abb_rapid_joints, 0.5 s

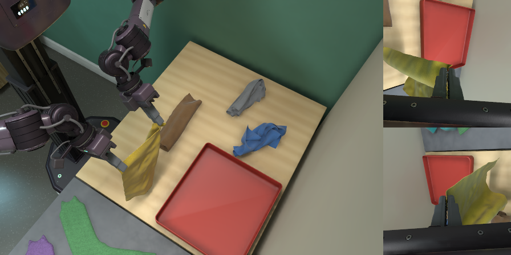R joints 6 45 -23 125 -47 -60 2, 487 -176 1105, 64 8 -76, -77 1 -64, 2. L joints 31 21 -55 110 -50 -83 17, 489 -5 1104, 64 -5 -76, 76 -1 64, 2. Torso joints 947. Base. Camera 817 -381 1957, -24 42 -88, 85 53 2
T_ROB_R: MoveAbsJ [5.7,45.3,-23.2,125.0,-47.5,-60.3,2.2], vmax, fine, tool0;
T_ROB_R: g_MoveTo 1.9;
T_ROB_L: MoveAbsJ [31.2,21.0,-55.5,110.2,-49.6,-82.7,17.3], vmax, fine, tool0;
T_ROB_L: g_MoveTo 2.4;
Set_torso [947.0];
Set_base [0.0,0.0,0.0];

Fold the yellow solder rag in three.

T_ROB_R: g_MoveTo 2.0;
T_ROB_L: MoveAbsJ [29.9,21.7,-55.8,111.0,-42.5,-83.0,10.7], vmax, fine, tool0;
T_ROB_L: g_MoveTo 0.0;
Set_base [-0.1,-0.2,0.0];
